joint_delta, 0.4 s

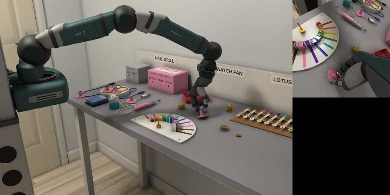R joints 21 69 50 73 -120, 618 -256 826, -7 -53 -84, -23 83 -51, 0, tips 15 36 124, 16 58 125, 6 44 72. Torso joints 624. Base. Camera -68 -1092 1273, 44 84 -34, 88 -48 -5

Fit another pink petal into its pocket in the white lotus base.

R500473511514500499t500503499i500497499m500500496
